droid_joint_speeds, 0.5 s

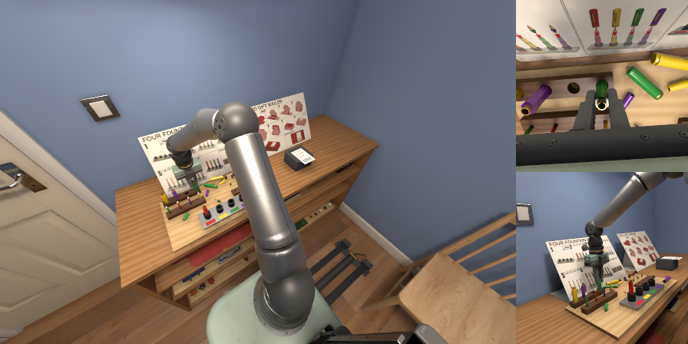R joints 12 42 29 90 -24 54 25, 605 82 76, 0 0 -100, 0 -100 0, 15. Torso joints 476. Base. Camera 1 107 689, 59 -37 -71, -53 -85 0

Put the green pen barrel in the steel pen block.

[0.04, -0.07, 0.07, -0.04, 0.02, 0.12, -0.01, 0.91, 0.001, 0.000, 0.000, 0.000]
